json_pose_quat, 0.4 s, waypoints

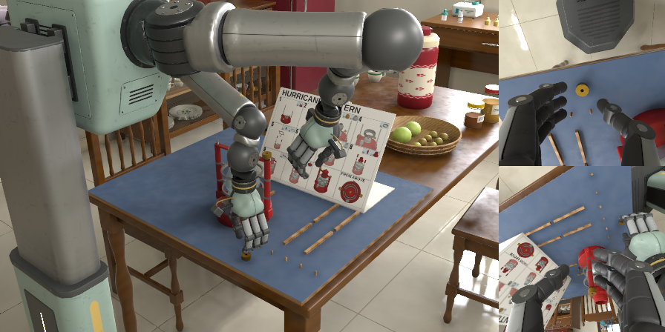R 432 -267 267, 13 35 -93, -94 35 0, 36, tips 0 -28 145, 23 26 146, 0 26 147, -23 26 147. L 303 -165 76, 0 0 -100, 27 96 0, 44, tips 0 32 144, 23 -30 147, 0 -30 146, -23 -29 146. Base. Camera -575 -951 863, 68 59 -44, 65 -76 -3
{"right": {"position": [0.432, -0.267, 0.267], "rotation": [0.156, -0.561, 0.806, 0.110], "gripper": 0.036, "thumb": [0.000, -0.028, 0.145], "index": [0.023, 0.026, 0.146], "middle": [0.000, 0.026, 0.147], "ring": [-0.023, 0.026, 0.147]}, "left": {"position": [0.303, -0.165, 0.076], "rotation": [0.001, 0.136, 0.991, 0.000], "gripper": 0.044, "thumb": [0.000, 0.032, 0.144], "index": [0.023, -0.030, 0.147], "middle": [0.000, -0.030, 0.146], "ring": [-0.023, -0.029, 0.146]}, "base": [0.000, 0.000, 0.000]}

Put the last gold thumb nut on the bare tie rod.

{"right": {"gripper": 0.037, "middle": [0.000, 0.027, 0.146], "ring": [-0.023, 0.026, 0.146]}, "left": {"position": [0.302, -0.164, 0.031], "gripper": 0.045, "thumb": [0.000, 0.032, 0.145], "ring": [-0.023, -0.030, 0.146]}}
